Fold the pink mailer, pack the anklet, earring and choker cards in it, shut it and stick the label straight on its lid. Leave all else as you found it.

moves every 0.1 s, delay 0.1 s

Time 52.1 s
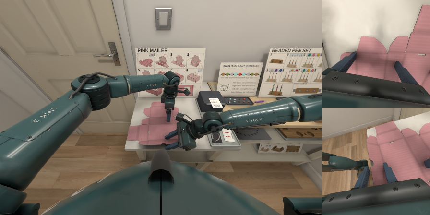C546 R504614305429570499500502600040e608541291 L511620352501600500487501401109e450548311 E500546

R500494513
R500497514
R500502513
R500508510
R500513506
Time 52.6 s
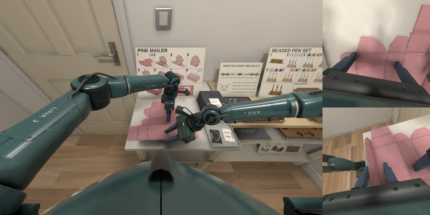C546 R504612311429570499500502600040e608541291 L511620352501600500487501401109e450548311 E500546

R500512503
R500509501
R501508501
R501508501
R501507500
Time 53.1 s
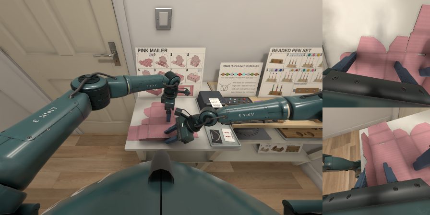C546 R504617312429570499500502600040e607544292 L511620352501600500487501401109e450548311 E500546

hold
hold
L500500500
L498494504499499500500
L492491517499494499500
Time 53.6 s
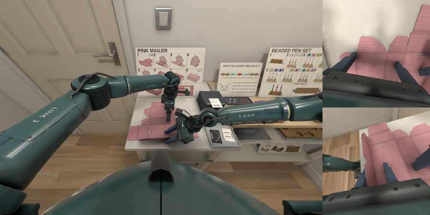C546 R504617313428570500500500600040e607545292 L511620352501600500487501401109e450548311 E500546

L487493530498489499500
L488500532498489500500
L493505526499491500500
L496508515499495500500
L499509505
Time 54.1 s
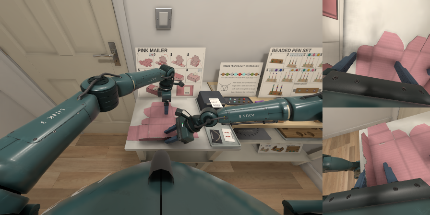C547 R503617313428569500500500600040e607545292 L506618364502600497503497400110e458549309 E500546

L500506501
hold
L500503501500500500500
hold
L500503500
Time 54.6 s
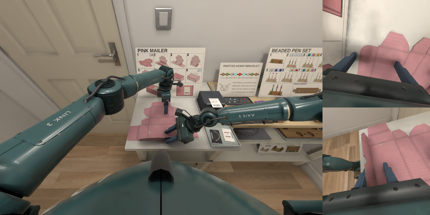C546 R504617313428570500500500600040e607545292 L506620366501600497504497400109e460551309 E500546

L500502497
L500502494
L501502492499500500500
L501501491
hold
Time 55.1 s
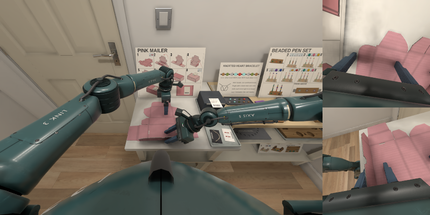C546 R504617313428570500500500600040e607545292 L506620364501600498504498400110e457550309 E500546

hold
L501501497
hold
L501500497
L501497496
L501492495
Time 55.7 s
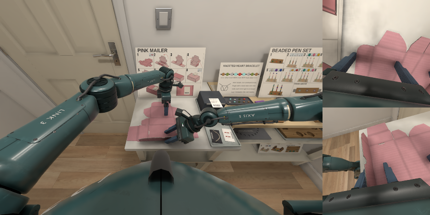C547 R504617313428569500500500600040e607545292 L506619363501600498505498400110e455550310 E500546

L501490494
L501490493
L501491492
L501491492
L501495493
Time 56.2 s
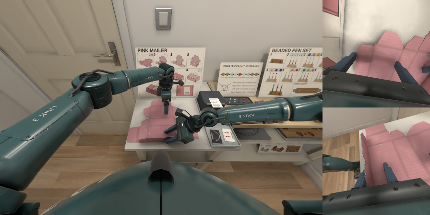C547 R504617313428569500500500600040e607545292 L506614360501600498505498400110e451547311 E500546

hold
hold
hold
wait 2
L501501502
hold
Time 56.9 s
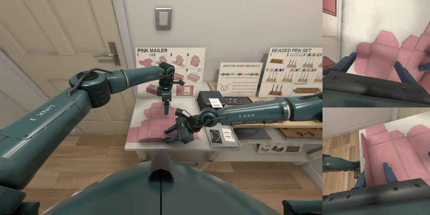C546 R504617313428569500500500600040e607545292 L506613359501600497504497400110e450546311 E500546

hold
hold
L499502508500500500460
L499504515
L499506517500499500500
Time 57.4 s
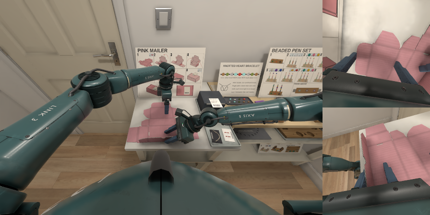C546 R504617313428569500500500600040e607545292 L506614361501600497504497400104e452546311 E500546

L499506517
L499508513
L500511507
L500512503
L500511501
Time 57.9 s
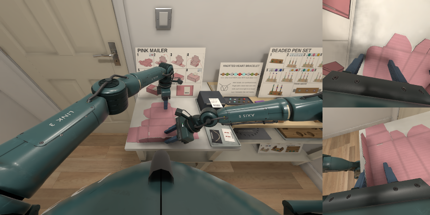C546 R503617313428569500500500600040e607545292 L506617368501600497505497400070e465550307 E500546

L500508501
hold
hold
hold
L499503499
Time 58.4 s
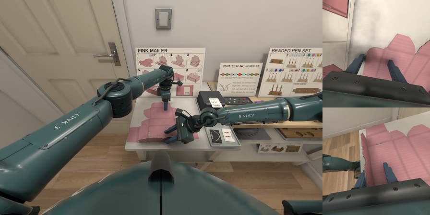C546 R504617313428570500500500600040e607545292 L506620368501600498505498400069e467551307 E500546

L499503497
L500503495499500500500
L500503494
L500503495
hold
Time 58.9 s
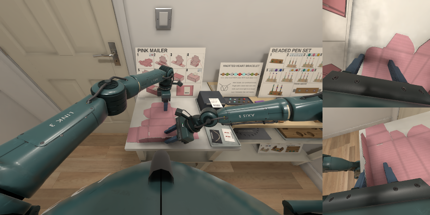C546 R504617313428569500500500600040e607545292 L506620367501600498505498400070e462551308 E500546

hold
hold
L500503498
L500503497
L500503497501500500500
L500502497503500500500
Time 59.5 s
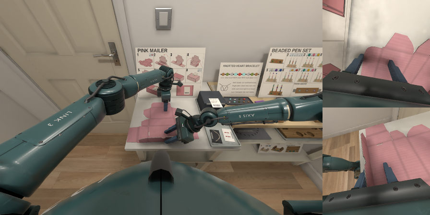C546 R503617313428569500500500600040e607545292 L506620366501600498505498400070e461551308 E500546

L500501497504500501500
L500501497505500501500
L500500497506500501500
L500500497507500501500
L500500497508500501500
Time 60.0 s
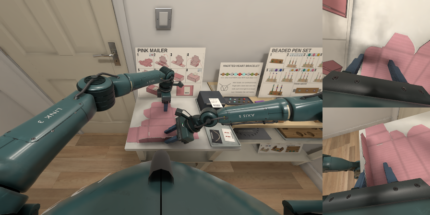C547 R504617313428569500500500600040e607545292 L506619366500600508505508400070e453548310 E500546

L500499496508500500500
L500499495509500500500
L500498495510500501500
L500498495509500501500
L500498495508500501500
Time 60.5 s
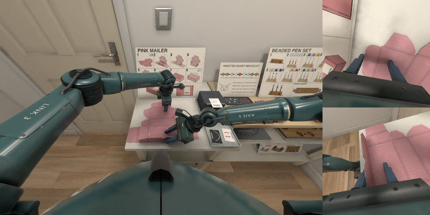C546 R504617313428569500500500600040e607545292 L506617365499597526505526403069e445544311 E500546

L500499496505500501500
hold
hold
hold
L500502504493500499500
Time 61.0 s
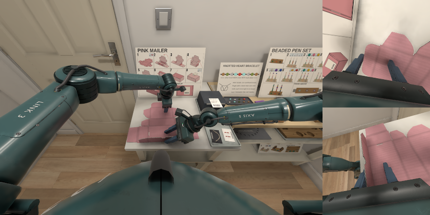C546 R504617313428569500500500600040e607545292 L506616363499594533505533406069e443542312 E500546

L500503508486500499500
L500502509483500499500
L500502508483500499500
L500503506486500499500
L500504505489500499500
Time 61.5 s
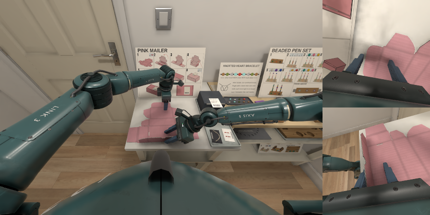C546 R504617313428569500500500600040e607545292 L506617367500600508506508400070e452547311 E500546

L500503504491500499500
L500506501494500499500
L500509500
L499508498
L500504494500500501500
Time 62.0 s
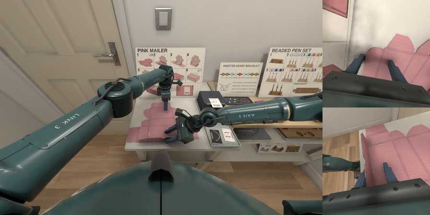C546 R504617313428570500500500600040e607545292 L506620368501600496506496400070e467551306 E500546

L500506492
L500508493498500500500
L500509494
L500509494
L500509494496500500500
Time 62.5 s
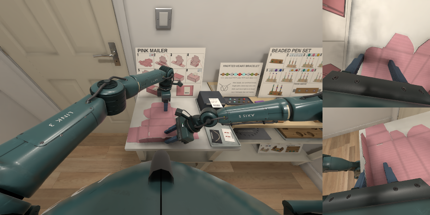C546 R504617313428570500500500600040e607545292 L506620367501600498505498400071e462551308 E500546

hold
hold
L500509491
L500510489
hold
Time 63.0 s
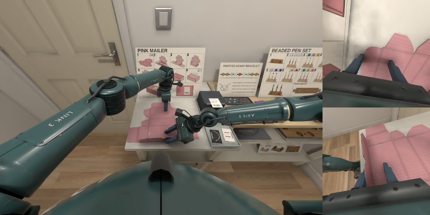C546 R503617313428569500500500600040e607545292 L506620366501600498505498400071e462551308 E500546

hold
L500510491495500500500
L500509491494500500500
hold
L500509492
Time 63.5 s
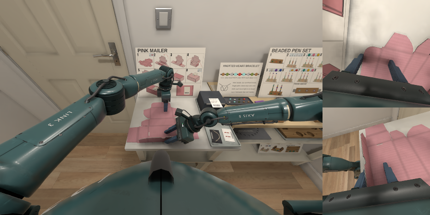C546 R503617313428569500500500600040e607545292 L506620366501600497505497400072e461551308 E500546

L500506495497499500500
L500502497498499500500
L500497497
L500492496
L500489495
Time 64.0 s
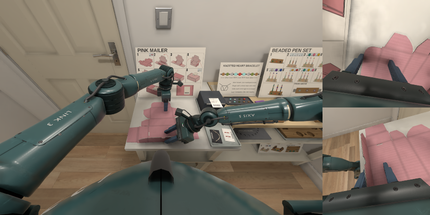C547 R503617313428569500500500600040e607545292 L506619366501600497505497400071e461550308 E500546

L501488493
L501489491499500500500
L501491489
L501492487
L501494487
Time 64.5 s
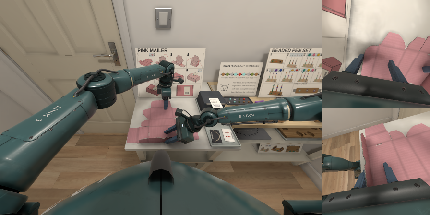C547 R504617312428570500500500600041e607545292 L506613363501600497505497400071e455546310 E500546

L501498488
L501503489
L500507491
L500509495
L500506498
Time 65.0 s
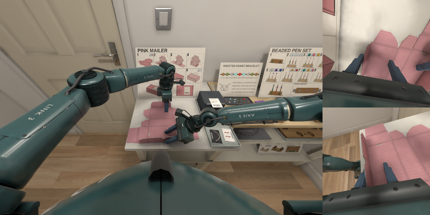C546 R504617313428570500500500600041e607545292 L506613358501600497505497400070e450545311 E500546

hold
hold
hold
L499504503502500498500
L499507507505500497478
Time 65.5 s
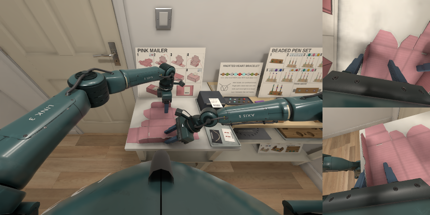C546 R503617313428569500500500600041e607545292 L506614357501600497505497400070e449546311 E500546

L499507510505499498500
L499505512505499500460
L499504511504500500463
L499502510504500500500
hold
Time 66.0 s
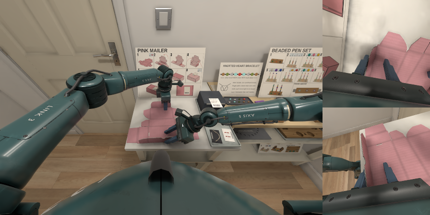C546 R503617313428569500500500600041e607545292 L506616363504600506506506400039e448547311 E500546

hold
L500501500
L500501500500500500475
hold
hold
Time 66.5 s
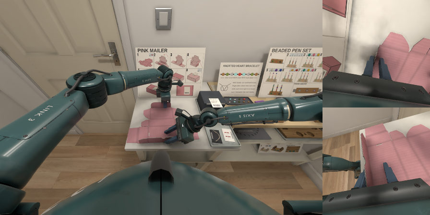C546 R504617313428570500500500600041e607545292 L506616363504600508506507400011e448547311 E500546

hold
hold
hold
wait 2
L500485500
L500470498
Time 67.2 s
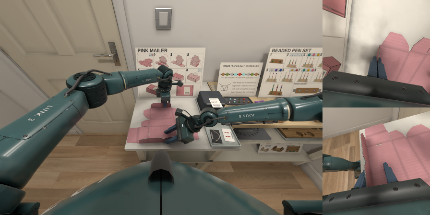C546 R503617313428569500500500600041e607545292 L506616363504600507505507400001e448547311 E500546

L501465494
L501467490
L501468486
L501469482
L502471479e488479499
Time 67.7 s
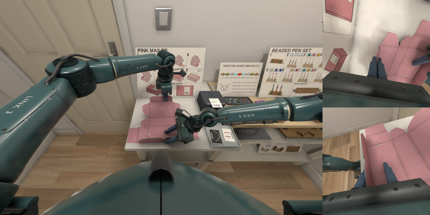C546 R504617313428569500500500600041e607545292 L506597358504600507505507400001e442537312 E500546

L502474476e488479498
L502477473
L503480470
L503484468
L503488467
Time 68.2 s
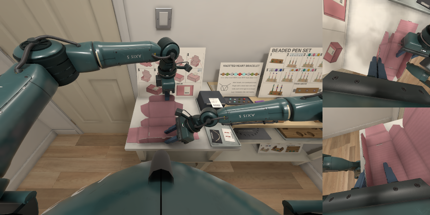C546 R504617313428569500500500600041e607545292 L507585343504600508505507400001e435528311 E500546

L503493466
L502496468499499499540
L495496481496500494540
L487494496493501487540
L482495504491501484540
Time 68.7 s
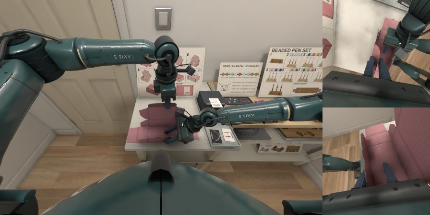C546 R503617313428569500500500600041e607545292 L505581328510599504506504400019e428525310 E500546

L481497508491502483540
L480503515493502483540
L477510523495502483540
L476513527495503482540
L476514527495503482540
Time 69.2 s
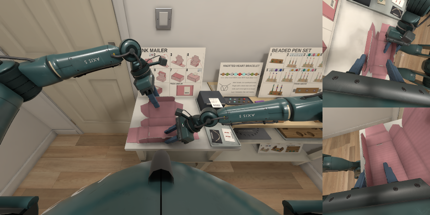C546 R504617313428569500500500600041e607545292 L494582336540591491501490401064e408536304 E500546

L477519522496503483540
L478524516497503483532
L479528512497503482500
L479531509497504482500
L481533506497504483500
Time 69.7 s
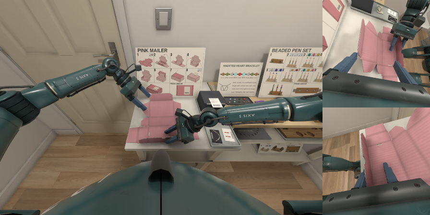C546 R504617313428570500500500600041e607545292 L482594346567572481490484402109e399553298 E500546

L484535503498504484500
L489536498498503484500
L494535492499503486500
L498524485499503491500
L502511479498503496500
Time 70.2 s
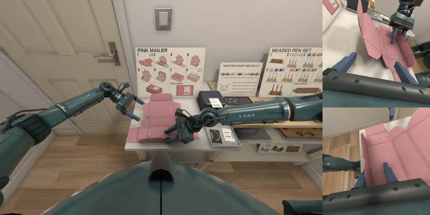C547 R504617313428570500500500600041e607545292 L476612344583549474479484404110e399569292 E500546

L505503477
L508500477499502501500
L510498478499503502500
L511497478498502502500e492495496
L511496478498501502500
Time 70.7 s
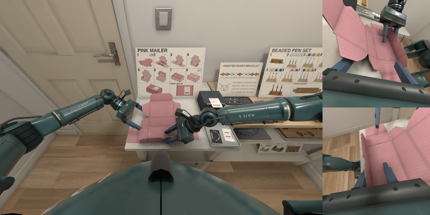C546 R504617313428569500500500600041e607545292 L480613332582548469474482405110e395572287 E500546

L509495479499501501500
L507493480
L504492481
L503493483500500501500
L503495484500499502500
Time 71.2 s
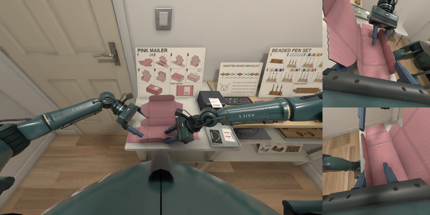C546 R504617313428569500500500600041e607545292 L483609321581549468474481405110e390569283 E500546

L502497490
hold
L500500500500501500500
hold
L500501500501500500500
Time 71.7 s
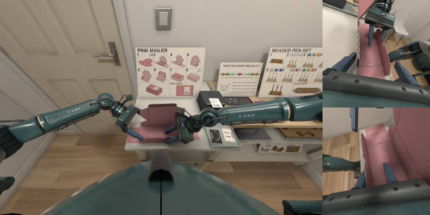C546 R504617313428569500500500600041e607545292 L484608317580551469476481405110e387568281 E500546

L503503498504495502500
L505506495507490503500
L506509495508488503500
L506512497508487502500
L506514500509487503500
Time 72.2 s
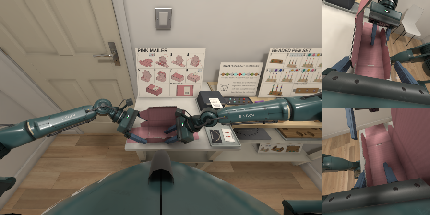C546 R504617313428569500500500600041e607545292 L486610316582556487491491401110e383567277 E500546

L506515501508488503481
L504512502505493501500
L501509502
L500508501
L500508501
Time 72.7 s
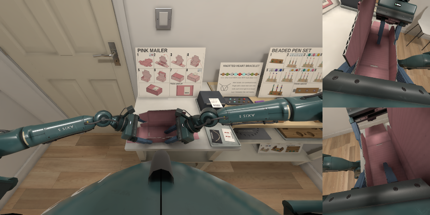C546 R504617313428569500500500600041e607545292 L488615317581558505505502400092e381567274 E500546

L500506500498501501497
L500505500
L500507500499500501496
L500509500499500501509
L500509500499500501490
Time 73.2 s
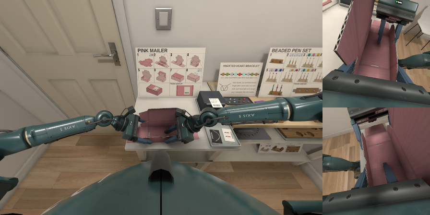C546 R504617313428570500500500600040e607545292 L488616318581558505505502400091e382568275 E500546

L500508500499500501508
hold
hold
hold
hold
R508502498498499497540 L500502500
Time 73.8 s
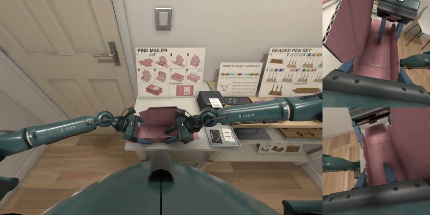C546 R504617313428570500500500600040e607545292 L488617318581558504505501400092e382568275 E500546

R515497497498497495540 L500499500
R520493497499496494540
R521489497499497493540
R526491497500498489540
R531493497501499484540e506472494 L500500501
